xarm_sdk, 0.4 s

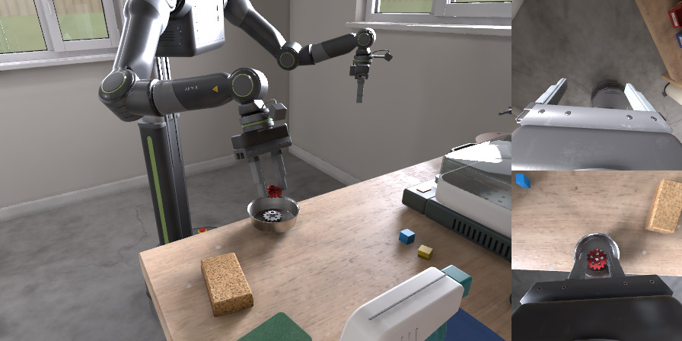R 497 -562 92, 28 -23 -93, -62 -78 1, 37. L 641 234 97, 0 0 -100, 0 -100 0, 110. Camera 659 -1179 431, -28 86 -42, 96 29 -3
right.set_servo_cartesian([497.2, -562.1, 91.9, 179.7, -21.4, -38.2])
right.set_gripper_position(283)
left.set_servo_cartesian([641.1, 234.2, 97.4, -179.9, 0.1, 0.0])
left.set_gripper_position(850)

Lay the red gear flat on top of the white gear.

right.set_servo_cartesian([495.5, -557.7, 89.3, 179.8, -21.3, -38.3])
right.set_gripper_position(208)
left.set_servo_cartesian([640.8, 234.0, 97.5, -180.0, 0.0, 0.0])
